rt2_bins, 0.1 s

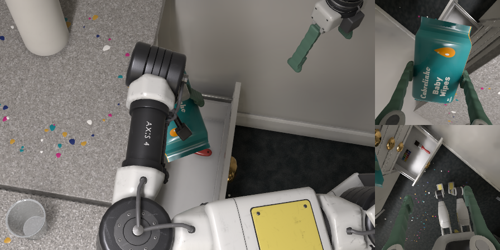R 425 86 884, 0 0 -100, 0 -100 0, 124. L 545 371 731, 11 -26 -96, 30 93 -21, 110. Camera 113 678 1818, 32 -26 -91, -58 -81 3

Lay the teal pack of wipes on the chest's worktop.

0 128 128 128 128 128 128 0 137 143 135 131 130 123 49
